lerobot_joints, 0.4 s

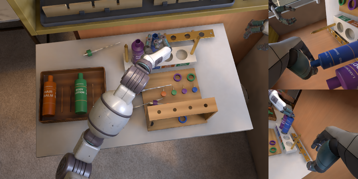R joints 115 79 -97 93 128 -40 -48, 738 -472 270, 23 21 -95, 70 64 31, 50, tips 21 23 153, 30 93 155, 6 93 154. L joints 56 15 -38 107 19 -45 -65, 822 -79 239, 97 2 -26, -2 100 -2, 6, tips 21 -41 152, 23 -78 154, 9 -56 79. Torso joints 481. Base. Camera 263 77 1195, 33 -4 -94, -13 -99 0
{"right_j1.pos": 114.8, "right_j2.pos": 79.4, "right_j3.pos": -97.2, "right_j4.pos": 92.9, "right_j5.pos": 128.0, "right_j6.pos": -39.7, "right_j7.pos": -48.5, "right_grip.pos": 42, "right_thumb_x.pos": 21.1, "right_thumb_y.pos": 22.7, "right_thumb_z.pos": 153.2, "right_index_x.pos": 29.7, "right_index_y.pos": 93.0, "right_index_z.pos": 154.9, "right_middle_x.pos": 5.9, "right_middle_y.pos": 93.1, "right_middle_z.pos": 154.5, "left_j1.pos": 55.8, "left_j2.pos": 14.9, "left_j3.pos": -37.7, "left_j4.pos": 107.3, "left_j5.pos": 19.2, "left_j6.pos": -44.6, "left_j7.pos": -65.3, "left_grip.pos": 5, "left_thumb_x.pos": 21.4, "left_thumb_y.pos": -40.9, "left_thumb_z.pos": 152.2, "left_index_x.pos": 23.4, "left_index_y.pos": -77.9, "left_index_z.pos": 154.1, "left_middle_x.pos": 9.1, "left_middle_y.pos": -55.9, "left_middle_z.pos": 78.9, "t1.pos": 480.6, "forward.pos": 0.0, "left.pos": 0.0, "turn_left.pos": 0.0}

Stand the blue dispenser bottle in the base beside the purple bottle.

{"right_j1.pos": 114.8, "right_j2.pos": 79.4, "right_j3.pos": -97.2, "right_j4.pos": 92.9, "right_j5.pos": 128.0, "right_j6.pos": -39.6, "right_j7.pos": -48.4, "right_grip.pos": 42, "right_thumb_x.pos": 21.2, "right_thumb_y.pos": 22.5, "right_thumb_z.pos": 153.2, "right_index_x.pos": 29.7, "right_index_y.pos": 93.0, "right_index_z.pos": 155.0, "right_middle_x.pos": 5.9, "right_middle_y.pos": 92.3, "right_middle_z.pos": 153.9, "left_j1.pos": 54.9, "left_j2.pos": 14.6, "left_j3.pos": -38.1, "left_j4.pos": 106.9, "left_j5.pos": 18.2, "left_j6.pos": -43.8, "left_j7.pos": -65.2, "left_grip.pos": 0, "left_thumb_x.pos": 25.7, "left_thumb_y.pos": -72.6, "left_thumb_z.pos": 139.4, "left_index_x.pos": 29.5, "left_index_y.pos": -44.7, "left_index_z.pos": 140.1, "left_middle_x.pos": 9.1, "left_middle_y.pos": -56.0, "left_middle_z.pos": 78.9, "t1.pos": 480.6, "forward.pos": 0.1, "left.pos": 0.0, "turn_left.pos": 0.0}
